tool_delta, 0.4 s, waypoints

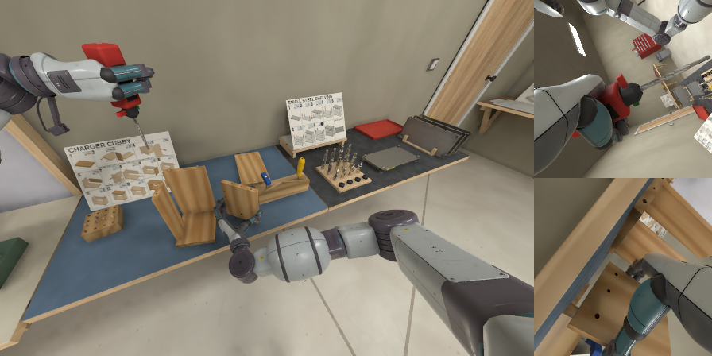R -109 581 483, 31 -4 95, -95 1 31, 119, tips 22 -26 145, 31 139 148, 6 139 148. L -260 91 455, 56 2 83, -82 11 56, 0, tips 13 -57 141, 27 -38 131, 8 -44 97. Base. Head -11 41. Camera 1442, 0 66 76, 100 0 0

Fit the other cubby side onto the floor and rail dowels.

R519500496497498502500t498517505i499473507m500493502 L500499500500501500500t504482492i499503497m500505495 B500500500
